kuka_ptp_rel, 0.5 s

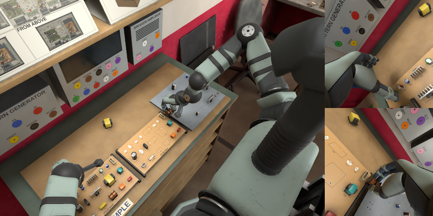R joints 121 35 42 125 46 32 -10, 474 -176 92, 1 1 -100, 100 0 1, 16, tips 12 26 104, 19 54 105, 5 54 104, -8 34 48. L joints 137 57 35 116 45 14 -39, 508 301 156, 0 0 -100, -100 0 0, 81, tips 13 10 103, 18 -89 104, 3 -89 105, -11 -90 102. Torso joints 708. Base. Camera 93 338 904, 40 -49 -78, -75 -66 3

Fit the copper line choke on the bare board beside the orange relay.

R: PTP_REL {A1 -2.69, A2 -27.56, A3 6.67, A4 8.43, A5 17.06, A6 3.87, A7 41.77}
R: GRIP(1.2)
R: SET_ring({ring_x 0.0, ring_y 0.9, ring_z -0.8})
L: PTP_REL {A1 0.01, A2 -0.09, A3 0.04, A4 0.08, A5 0.06, A6 0.05, A7 0.14}
